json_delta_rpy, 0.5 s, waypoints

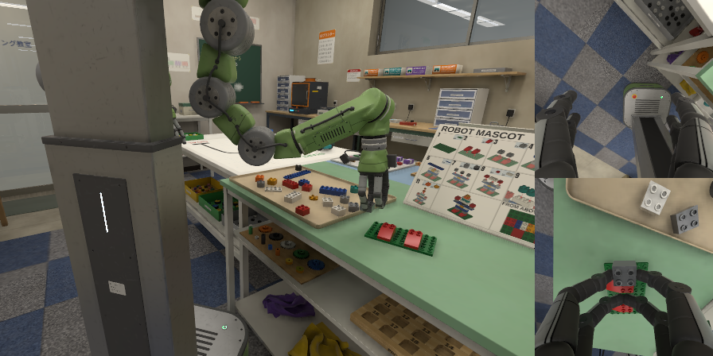R 121 -590 81, -4 -12 -99, 94 -33 0, 25, tips 19 -19 146, 18 22 146, -18 4 141, -18 -6 142. L 396 229 157, 0 0 -100, 0 -100 0, 126, tips 18 74 147, 18 -74 147, -18 -74 147, -18 74 147. Base. Camera -630 -495 369, 92 25 -30, 27 -96 1

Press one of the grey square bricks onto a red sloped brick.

{"right": {"position": {"x": -15.2, "y": -57.7, "z": 2.1}, "rotation": {"roll": -0.5, "pitch": 0.2, "yaw": -0.6}, "grip": 0.08, "thumb": {"thumb_x": -0.1, "thumb_y": 24.8, "thumb_z": -11.5}, "index": {"index_x": 0.0, "index_y": -36.9, "index_z": -17.9}, "middle": {"middle_x": 0.0, "middle_y": -17.9, "middle_z": -10.5}, "ring": {"ring_x": 0.0, "ring_y": 19.1, "ring_z": -10.3}}, "left": {"position": {"x": -0.1, "y": 0.1, "z": -0.1}}}
